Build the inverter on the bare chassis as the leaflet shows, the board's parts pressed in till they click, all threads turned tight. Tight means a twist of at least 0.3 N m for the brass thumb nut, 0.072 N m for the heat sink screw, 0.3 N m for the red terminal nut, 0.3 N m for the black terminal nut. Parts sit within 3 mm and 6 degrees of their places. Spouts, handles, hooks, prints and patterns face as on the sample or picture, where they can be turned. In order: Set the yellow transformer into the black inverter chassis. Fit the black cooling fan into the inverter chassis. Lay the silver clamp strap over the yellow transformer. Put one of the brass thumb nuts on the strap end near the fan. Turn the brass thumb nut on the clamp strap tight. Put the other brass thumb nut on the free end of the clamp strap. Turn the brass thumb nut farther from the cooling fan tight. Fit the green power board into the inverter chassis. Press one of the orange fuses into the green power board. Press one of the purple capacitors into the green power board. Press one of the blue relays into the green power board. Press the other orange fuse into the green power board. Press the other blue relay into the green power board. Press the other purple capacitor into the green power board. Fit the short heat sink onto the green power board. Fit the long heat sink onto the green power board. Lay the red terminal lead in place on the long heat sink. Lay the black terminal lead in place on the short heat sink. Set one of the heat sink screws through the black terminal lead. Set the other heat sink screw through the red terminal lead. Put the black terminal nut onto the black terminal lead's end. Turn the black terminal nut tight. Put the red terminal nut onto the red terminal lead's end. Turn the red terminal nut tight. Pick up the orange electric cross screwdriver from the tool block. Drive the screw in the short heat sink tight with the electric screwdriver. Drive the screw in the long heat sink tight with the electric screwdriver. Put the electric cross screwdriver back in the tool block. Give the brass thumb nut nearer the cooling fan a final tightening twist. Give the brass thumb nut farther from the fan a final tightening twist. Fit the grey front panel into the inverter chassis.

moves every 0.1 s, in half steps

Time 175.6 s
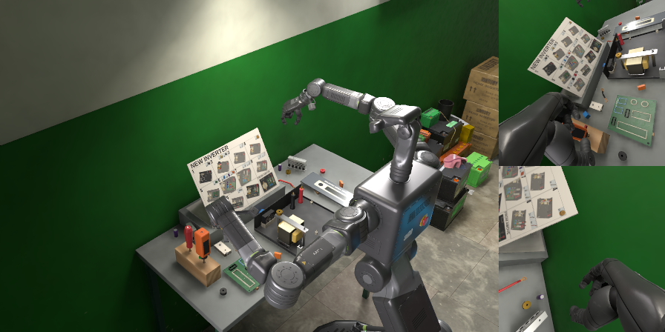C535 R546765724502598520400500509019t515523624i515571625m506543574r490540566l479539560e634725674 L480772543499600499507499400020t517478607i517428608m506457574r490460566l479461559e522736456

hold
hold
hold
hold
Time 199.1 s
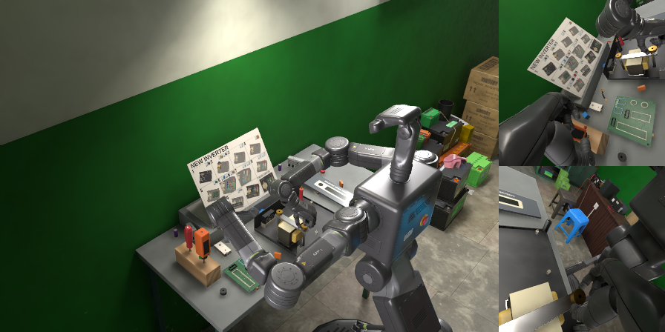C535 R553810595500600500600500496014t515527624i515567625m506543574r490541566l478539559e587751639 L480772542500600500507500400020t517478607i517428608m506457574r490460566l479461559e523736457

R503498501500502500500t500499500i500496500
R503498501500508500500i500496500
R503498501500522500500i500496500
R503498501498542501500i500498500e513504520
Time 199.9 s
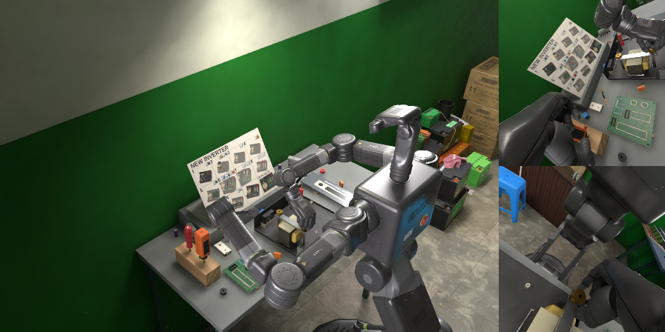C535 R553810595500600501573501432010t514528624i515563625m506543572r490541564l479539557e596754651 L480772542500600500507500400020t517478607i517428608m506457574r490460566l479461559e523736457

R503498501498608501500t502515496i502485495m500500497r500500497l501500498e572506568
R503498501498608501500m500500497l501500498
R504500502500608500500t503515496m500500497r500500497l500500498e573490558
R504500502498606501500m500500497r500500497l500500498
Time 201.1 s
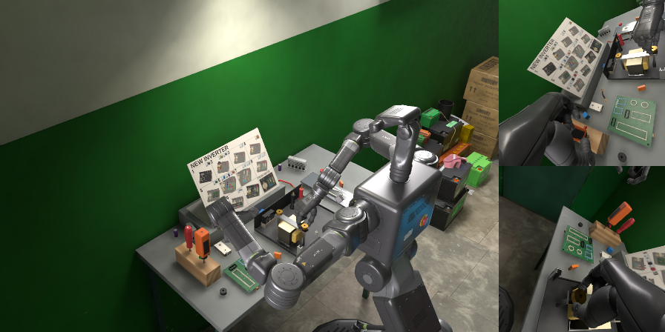C535 R553810596500600500407500464010t514529624i515564625m506544563r490542557l478541551e620748670 L480772543500600500507500400020t517478607i517428608m506457574r490460566l479461559e523737457

R504500500501594502500e462552470
R504500500503602501500
R502498499502606499500e424548437
R502498499502610499500
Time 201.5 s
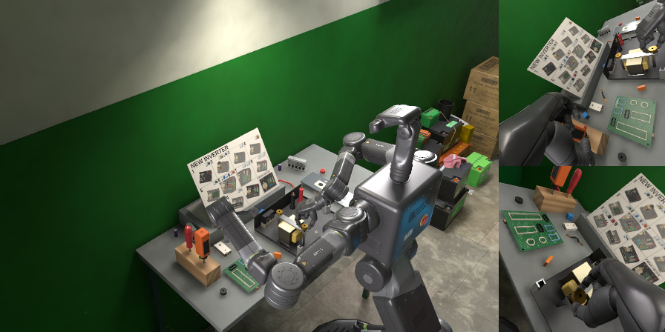C535 R553810596500600499408501538010t514529624i515564625m506545562r490543556l478542551e610759662 L480772542500600500507500400020t517478607i517428608m506457574r490460566l479461559e523736457

R504498500503606501500e421530422
R504500500503604501500e421496422
R503500498503604498500e418450424
R503498498503606498500e422420426
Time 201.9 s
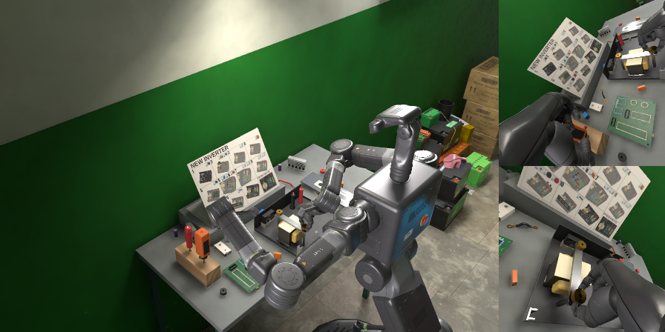C535 R553811595500600499461501592010t515530624i515565625m506545562r490543556l478542551e594758647 L480772542500600500507500400020t517478607i517428608m506457574r490460566l479461559e523736457

R503498501502600499500e440424436
R503498501502578499500e463452453
R504498500502554499500e479474471
R503498501502526499500
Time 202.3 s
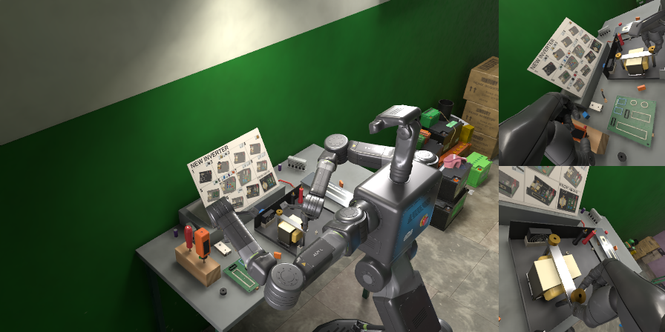C535 R553811595499600500512500599010t515530624i515565625m506545562r490543556l478542551e585747638 L480772542500600500507500400020t517478607i517428608m506457574r490460566l479461559e523736457

hold
hold
Rt501511497i502486496
R503498501500496500500t501505499i501494499
R502498499500488500500t500499500i500501500e501504502
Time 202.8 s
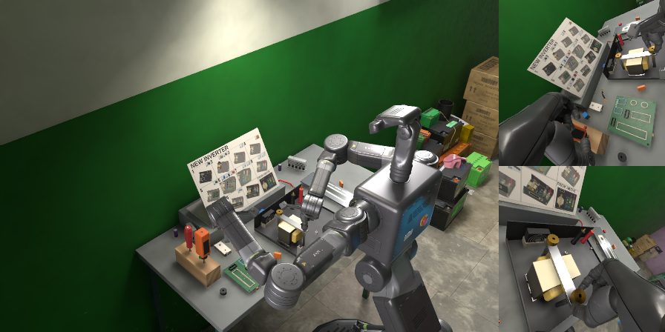C535 R553811595500600500512500599010t515529624i515565625m506545562r490543556l478542551e585747637 L480772542500600500507500400020t517478607i517428608m506457574r490460566l479461559e523737457

R502498499500476500500i500501500e505510508
R503500501500444500500t500498500i500501500e516522521
R503500501500412500500t499497500i500501500e533534543
R503498501498398501500i500502500e546538556
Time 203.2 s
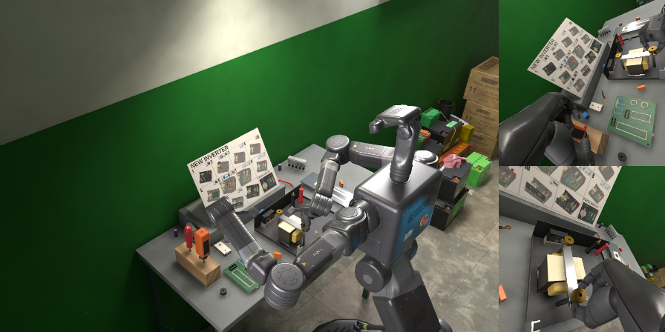C535 R553811595500600500471500596014t516527624i515568626m506545562r490543556l478542551e589751643 L480772542500600500507500400020t517478607i517428608m506457574r490460566l479461559e523736457

R501498502498396501500t500498500
R501498502500394500500e554474570
R503498501500394500500m500499502r500499502l500499501
R503500501500394500500t500499500m500499506r500497503
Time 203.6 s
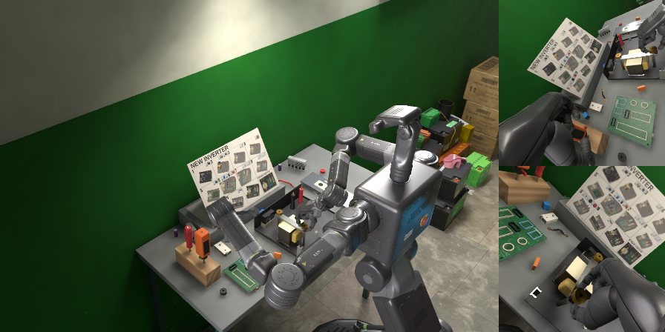C535 R553811595500600500412500548016t515526624i515569626m506545563r490542556l478542551e601749657 L480772542500600500507500400020t517478607i517428608m506457574r490460566l479461559e523737457

R501498502500396500500r500498506l501498505
R502498503500394500500m500500502e564450547
R502500503499398498500t500499501m500500502r500500503
R501498502497412499500m500500502r500500502l500500502e526436514
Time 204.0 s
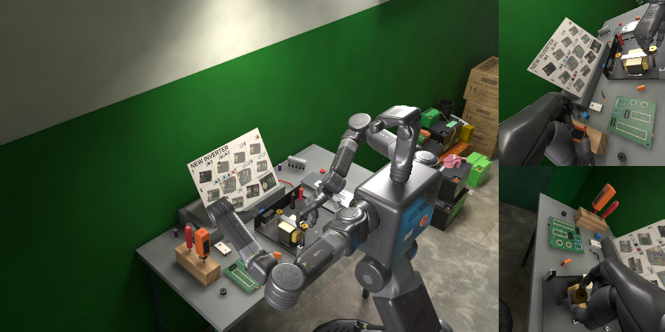C535 R554811595501600502404501472017t515525624i515570626m506544568r490540562l479540556e614738668 L480772542500600500507500400020t517478607i517428608m506457574r490460566l479461559e523737457

R501496502497428499500r500500502l500500502
R501498502497436499500m500500502r500500502
R499500503497444499500m500500502r500500502l500500502
R496496505498454501500m500500502r500500502e483466480
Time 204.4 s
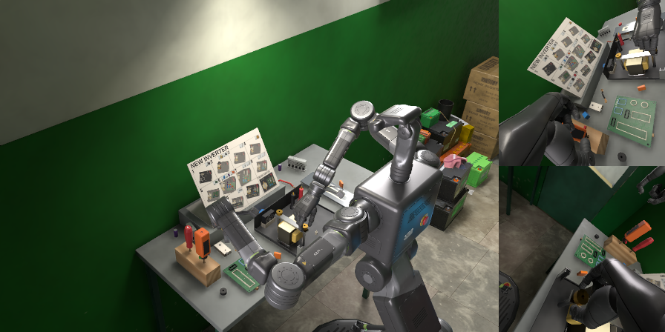C535 R554811595501600500428501430017t515524625i515570626m507544570r490540564l478540558e613723665 L480772542500600500507500400020t517478607i517428608m506457574r490460566l479461559e523736457

R498496504501458502500m500500502e502524506
R501498502500458500500m500500502l501500501e510568520
R504500502500458500500m500500502e512582519
R503498501500444500500m500500502e503602508
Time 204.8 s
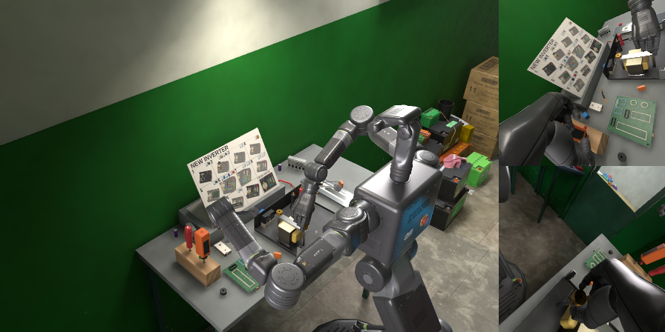C535 R553810595500600501450501414017t515524625i515570626m507543572r490540566l479540559e615733668 L480772542500600500507500400020t517478607i517428608m506457574r490460566l479461559e523736457

R501500502500422500500e487608491
R503500501500406500500
R502498499500398500500
R502498499500394500500e427514442
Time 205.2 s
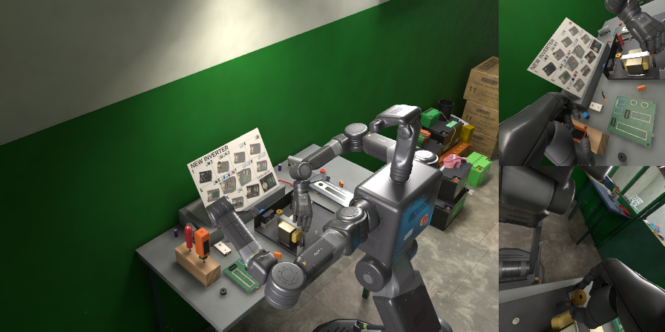C535 R553810595500600501506501400017t515524625i515570626m507543574r490540566l479540559e608750663 L480772542500600500507500400020t517478607i517428608m506457574r490460566l479461559e523736457

R500498500500394500500l500499500
R501498502500394500500e430494431
R504500502502394499500e437504428
R504498502503404501500
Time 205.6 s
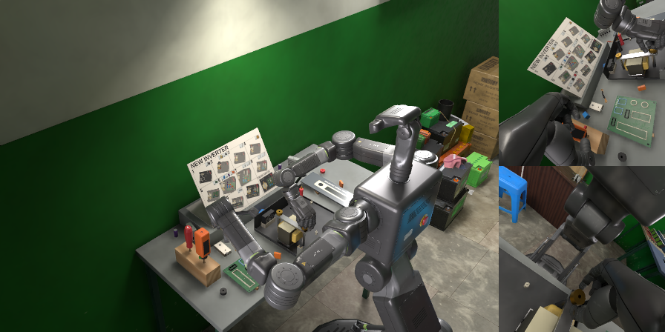C535 R553810595500600499574499433017t515524625i515570626m507543574r490540566l479539559e594751649 L479772542500600500507500400020t517478607i517428608m506457574r490460566l479461559e523736457

R503500501503422501500
R501498502503450501500
R501498502503478501500
hold
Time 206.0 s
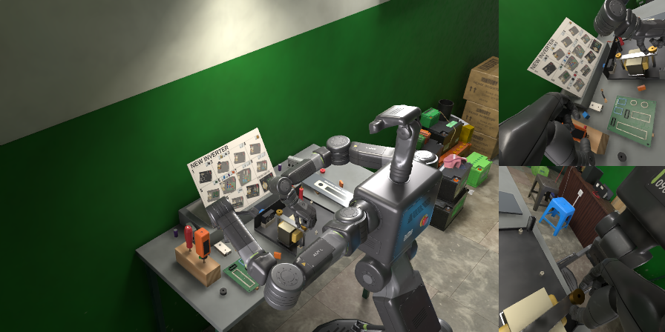C535 R553810595500600500597500477017t515524625i515570626m507543574r490540566l479539559e588751642 L480772542500600500507500400020t517478607i517428608m506457574r490460566l479461559e523736457

hold
hold
R502500503
hold
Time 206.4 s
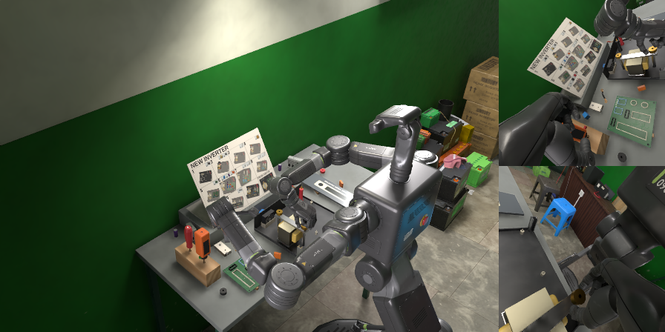C535 R553811595500600501597500477017t515524625i515570626m507543574r490540566l479539559e588751642 L480772542500600500507500400020t517478607i517428608m506457574r490460566l479461559e523736457

R504498502
R504498502
hold
hold
Rt500504500i500496500
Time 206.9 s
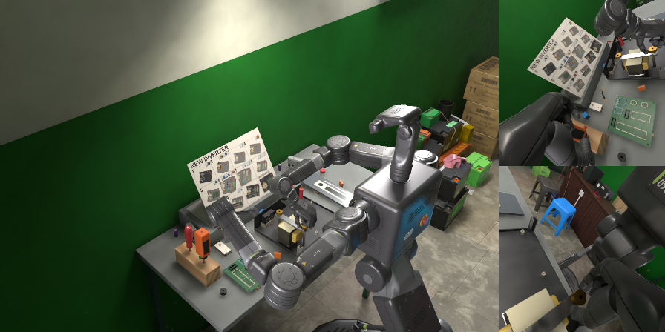C535 R553811596500600501597500477017t515524625i515570626m507543574r490540566l479539559e589751642 L480772542500600500507500400020t517478607i517428608m506457574r490460566l479461559e523736457

Rt500506500i501494500
Rt500506500i501494500
R503498501498502501500t500501500i501494500
Rt500505499i500496499
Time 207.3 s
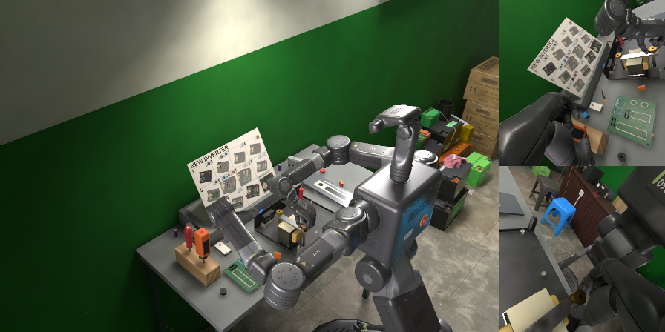C535 R553810596500600500597500476012t515527625i516565626m507543574r490540566l479539559e589751642 L480772542500600500507500400020t517478607i517428608m506457574r490460566l479461559e523736457

R503498501500506500500t501511497i501490497m500500499r500500498l500501499
R502498499500522500500t501517495i502486495m500500497r500500497l501500497
R503498501500542500500t502519494i502484494l501500497
R503498501500570500500m500500497r500500497l501501497
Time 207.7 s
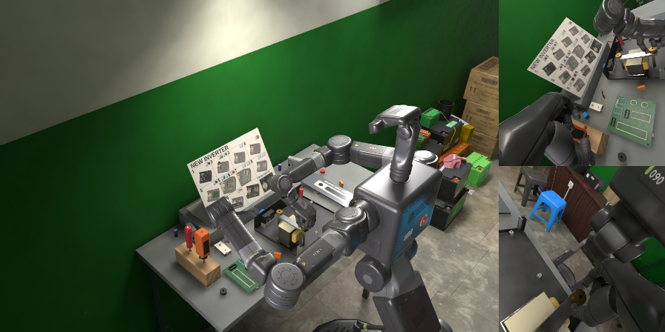C535 R553811596500600500594500465011t515528625i516563626m507544572r490540564l479539557e591752645 L480772542500600500507500400020t517478607i517428608m506457574r490460566l479461559e523736457

R503498501500590500500t502517495i502485495m500500497r500500497l501500498e546510554
R503498501498600501500m500500497l500500498
R503498501498602501500m500500497r500500497l500500498e567508564
R503498501500604500500
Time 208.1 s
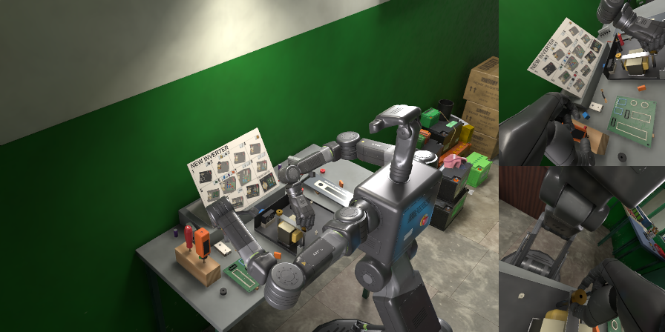C535 R553811596500600500544500410010t515528624i515564625m507544568r490540560l479539554e603755658 L480772543500600500507500400020t517478607i517428608m506457574r490460566l479461559e523736457

R503498501500604500500m500500497r500501497l500501498e569490556
R503498501501602502500
R504498502499600503500m500500497l500501498e555456541
R504498502499586503500
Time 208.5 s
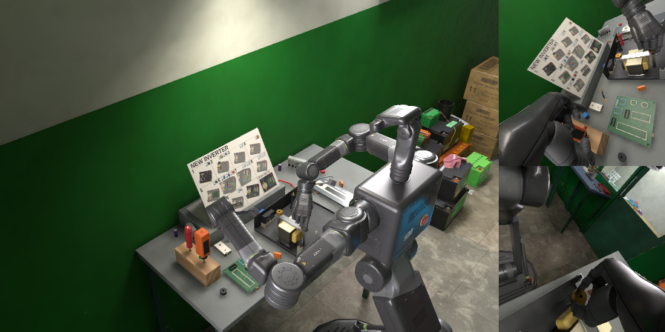C535 R553811595500600501470501405010t515529624i515564625m507544565r490541557l479541552e617750668 L480772542500600500507500400020t517478607i517428608m506457574r490460566l479461559e523736457

R502498503500574500500m500501498r500501499l500501499e516444514
R502500503500566500500
R504500502501564502500
R504498502501566502500r499501499
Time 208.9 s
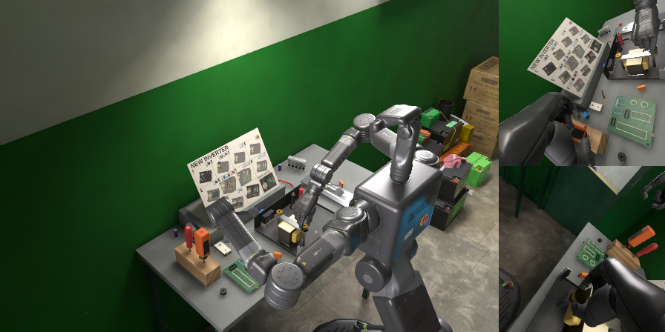C535 R553811595500600500427500432010t515529624i515565625m507545563r490541557l478541551e620742670 L480772542500600500507500400020t517478607i517428608m506457574r490460566l479461559e523736457

R504500502500566500500
R504500502503578501500
R504498502503594501500e467556474
R501498502503604501500t502514496i503482495r500501500
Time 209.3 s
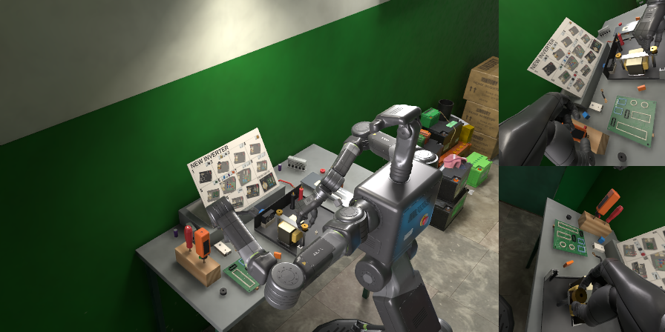C535 R554811595501600500403500474010t515531624i515566626m507545563r490542556l478542551e618752668 L480772542500600500507500400020t517478607i517428608m506457574r490460566l479461559e523736457

R501498502503604501500
R501498502503604501500e424546433
R502500503503604501500e423536424
R504498502502604499500e420502423
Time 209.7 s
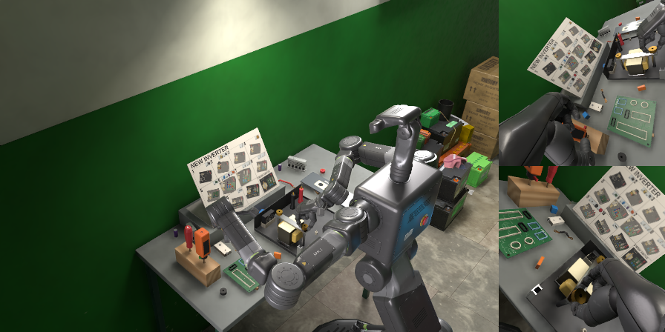C535 R553811596500600499417500556010t516530624i516565626m507545563r490543556l478542551e604762656 L480772542500600500507500400020t517478607i517428608m506457574r490460566l479461559e523736457

R504498502502606499500e421474425
R503500501503604498500e424440430
R503498501502602499500e433424433
R504498502502588499500e455442448
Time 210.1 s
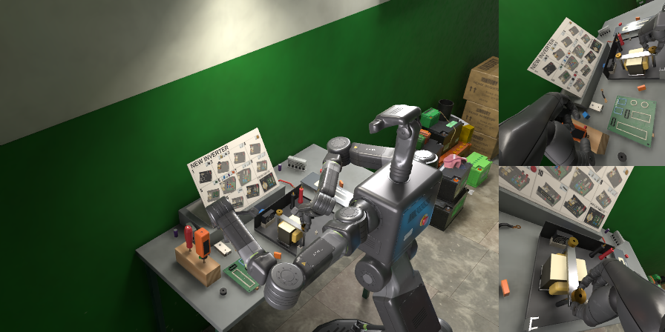C535 R553811595500600500471500596010t516530624i516565626m507545563r490543556l478542551e589751642 L480772542500600500507500400020t517478607i517428608m506457574r490460566l479461559e523736457

R504498502500568500500e472470461
R504498502500540500500e486488478
hold
hold
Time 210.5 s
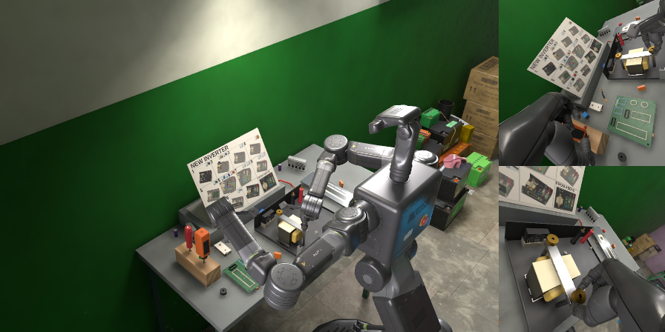C535 R553811596500600501513499599011t516529624i516564626m507545563r490543556l478542551e585747637 L480772542500600500507500400020t517478607i517428608m506457574r490460566l479461559e523736457

hold
Rt500515496i501485495
R504498500500496500500t500507498i500493498
R503498498500488500500t500499500i501500500
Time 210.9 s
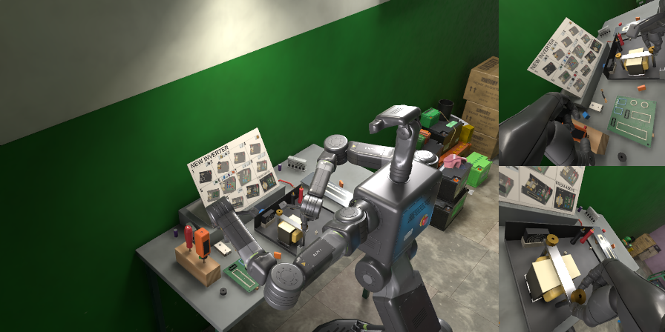C535 R553811596500600501513499599011t516529625i516564626m507545563r490543556l478542551e585747637 L480772542500600500507500400020t517478607i517428608m506457574r490460566l479461559e523736457

R503498498499474498500t500499500i501501500e504506507
R502498499497440499500t500498500i501501500e517518527
R502500499498410501500t500497500i500501500e534536545
R503500501500396500500t500496500i500503500e546540556
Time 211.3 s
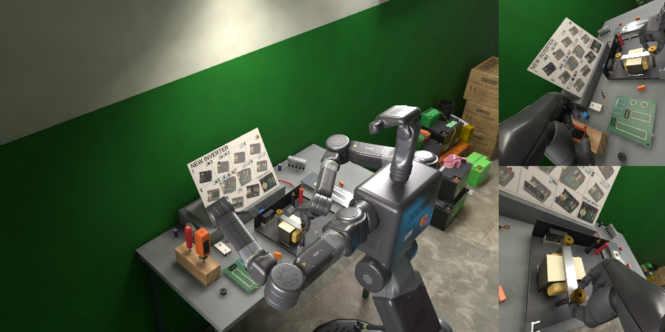C535 R553811595500600500472500596015t517526625i516567626m507545563r490543556l478542551e589751643 L480772542500600500507500400020t517478607i517428608m506457574r490460566l479461559e523737457

R501498502500394500500t499497500i499503499m500499505r500499502l500499504
R500498500498392501500i499502499m500498507r500498506l500499503e556478569
R502496499498392501500m499499508r500499504l501498506
R503500501500392500500t499500500i499500500m499500506l500499503
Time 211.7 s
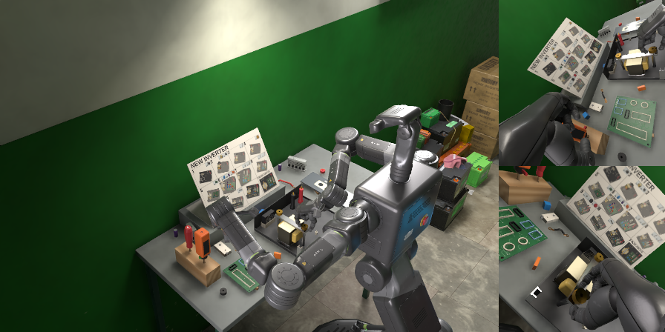C535 R553811595501600500417501556018t516524625i515570625m507543568r490541560l478541554e601749657 L480772542500600500507500400020t517478607i517428608m506457574r490460566l479461559e523736457

R502500503500394500500i500499500m500501504r500500502l500500503
R502498503498394501500i500499500m500500502l500500502e564446547
R504498502497398499500m500500502r500500502
R501498502497414499500r500500502
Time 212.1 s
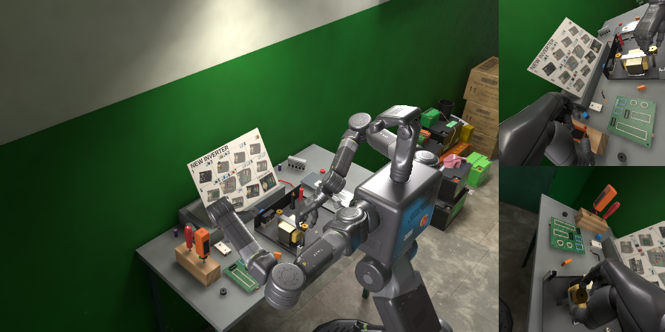C535 R554811595500600501402501480018t515524625i515570625m506543573r490541563l478540558e614738668 L480772542500600500507500400020t517478607i517428608m506457574r490460566l479461559e523737457

R499496503497432499500r500500502l501500501
R501498502497440499500r500500502e483422478
R501498502498444501500
R498496504501452502500r500499501e482456479
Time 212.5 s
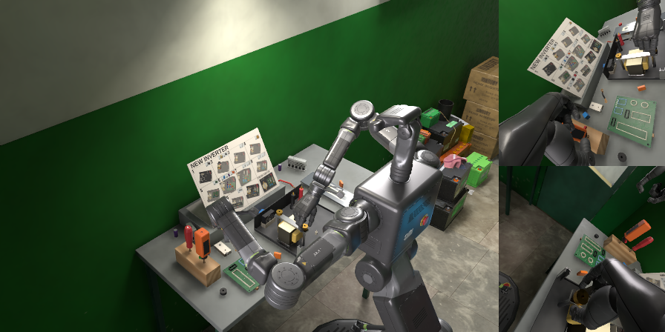C535 R554811595501600500428501430018t515524625i515570625m506543574r490541565l479539559e613722664 L480772542500600500507500400020t517478607i517428608m506457574r490460566l479461559e523736457

R497498502501458502500r500499501e498524504
R500498500498460501500e511568521
R504498502497460499500e514584522
R504498502500450500500e509598513
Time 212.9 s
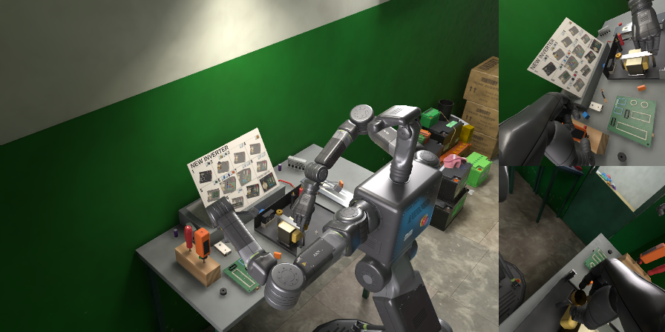C535 R553811595500600500452500412018t515524625i515570625m506543574r490540566l479539559e614732667 L480772542500600500507500400020t517478607i517428608m506457574r490460566l479461559e523737457

R501498502500428500500e493608497
R501500502500408500500
R502502499500396500500
R502498499500392500500
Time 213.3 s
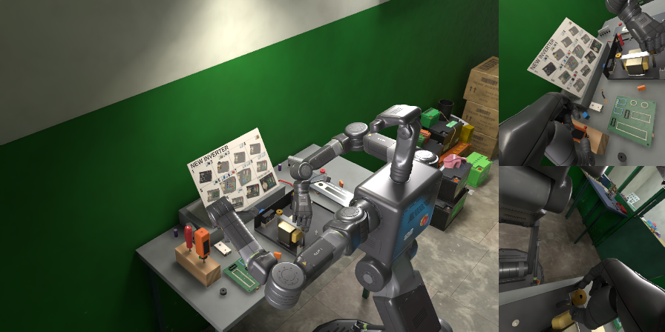C535 R553811595500600500503500400018t515524625i515570625m506543574r490540566l479539559e608750663 L480772542500600500507500400020t517478607i517428608m506457574r490460566l479461559e523736457

R503498501502392499500e425504434
R503498501503394501500
R501498502501392502500e434504426
R502500503503398501500
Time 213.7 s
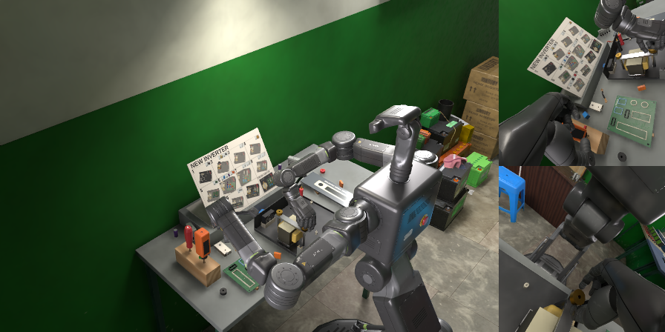C535 R553811595500600499580499440018t515524625i515570625m506543574r490540566l479539559e594752649 L479772542500600500507500400020t517478607i517428608m506457574r490460566l479461559e523736457

R502498503503418501500
R502498503503440501500
R502498503503468501500
hold
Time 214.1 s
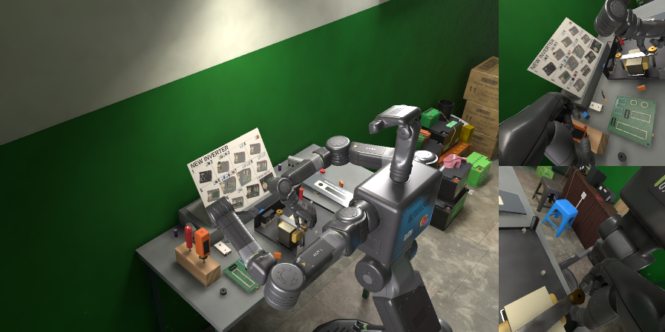C535 R553811595500600499598500480018t515524625i515570625m506543574r490540566l479539559e588751641 L480772542500600500507500400020t517478607i517428608m506457574r490460566l479461559e523736457

hold
hold
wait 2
R504498502
hold
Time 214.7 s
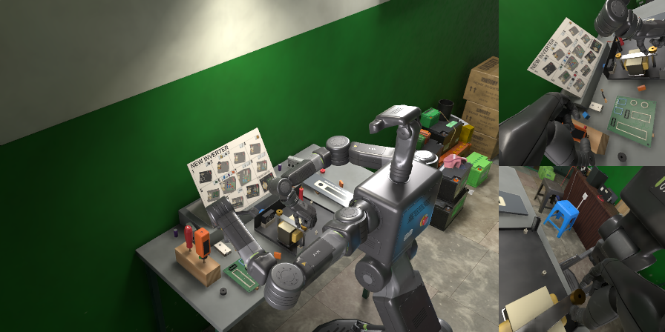C535 R553811595500600500598500481018t515524625i515570625m506543574r490540566l479539559e588751641 L480772542500600500507500400020t517478607i517428608m506457574r490460566l479461559e523736457

hold
hold
Rt500506500i500495500
hold
Ri500495500
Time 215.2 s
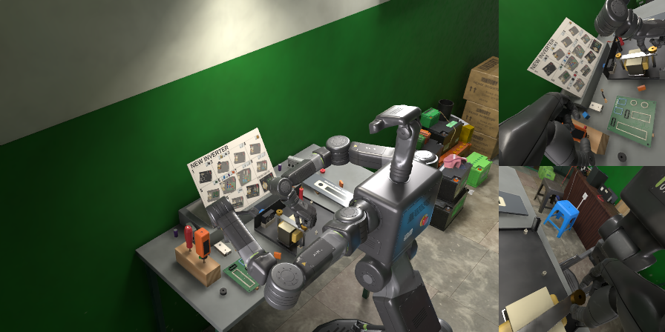C535 R553811596500600500598500481014t515526625i515567625m506543574r490540566l479539559e588751641 L480772542500600500507500400020t517478607i517428608m506457574r490460566l479461559e523736457

R503500501500502500500t500500499i500495500
R503500501500504500500i500495500
R503498501500508500500t500505499i500497499
R501498502500522500500t501512498i501492498m500500498r500500498l500500499
